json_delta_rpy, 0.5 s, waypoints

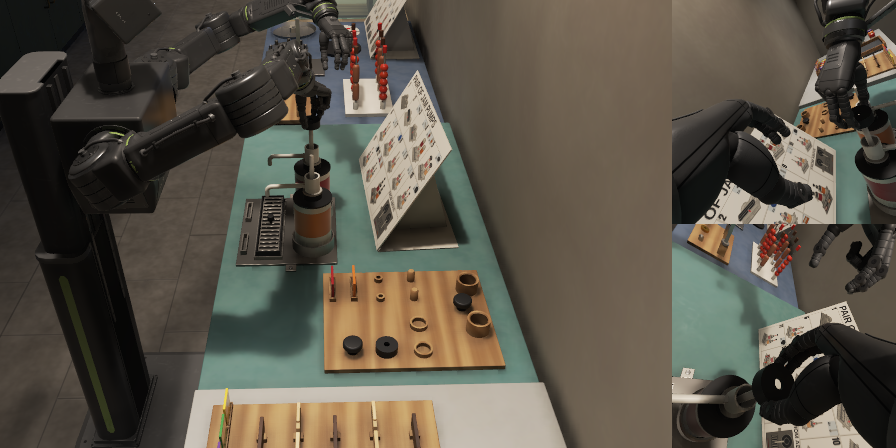R 427 157 264, 3 -1 -100, 49 87 0, 36, tips 12 13 105, 20 62 105, 6 62 105, -8 36 47, -18 35 43. L 477 297 335, 0 -39 -92, -51 79 -34, 54, tips 13 -6 105, 20 -73 105, 6 -73 105, -8 -34 55, -18 -33 50. Base. Camera 475 -1217 957, 0 81 -58, 100 -1 -1

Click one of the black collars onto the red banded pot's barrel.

{"right": {"position": {"x": -0.2, "y": -0.9, "z": -19.5}, "rotation": {"roll": 0.0, "pitch": 0.1, "yaw": 0.0}, "grip": 0.27, "thumb": {"thumb_x": 3.0, "thumb_y": 16.0, "thumb_z": -3.0}, "index": {"index_x": -1.0, "index_y": -7.0, "index_z": -1.2}, "middle": {"middle_x": -0.3, "middle_y": -8.4, "middle_z": -2.3}, "ring": {"ring_x": -0.4, "ring_y": -0.5, "ring_z": -0.5}, "little": {"little_x": 0.3, "little_y": 0.0, "little_z": 0.0}}, "left": {"position": {"x": 0.2, "y": -0.2, "z": 0.0}, "thumb": {"thumb_x": 0.0, "thumb_y": -0.3, "thumb_z": 0.0}, "index": {"index_x": 0.0, "index_y": -0.2, "index_z": 0.0}, "middle": {"middle_x": 0.0, "middle_y": -0.2, "middle_z": 0.0}, "ring": {"ring_x": -0.2, "ring_y": 0.2, "ring_z": -0.3}, "little": {"little_x": 0.2, "little_y": 0.0, "little_z": -0.2}}, "base": {"forward": 0.0, "left": 0.1, "turn_left": 0.0}}
